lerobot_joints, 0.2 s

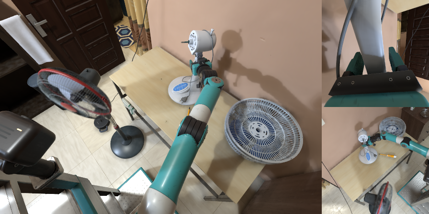R joints -19 73 31 -33 10 -13, 928 290 964, 55 75 -37, -82 56 -7, 64. Torso joints 605. Camera 359 -86 1589, 31 41 -86, 74 -67 -6
{"j1.pos": -19.0, "j2.pos": 73.1, "j3.pos": 31.1, "j4.pos": -32.8, "j5.pos": 9.7, "j6.pos": -12.6, "grip.pos": 68, "t1.pos": 604.7}

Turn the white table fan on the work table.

{"j1.pos": -19.0, "j2.pos": 72.5, "j3.pos": 32.9, "j4.pos": -32.5, "j5.pos": 9.4, "j6.pos": -12.2, "grip.pos": 68, "t1.pos": 604.4}
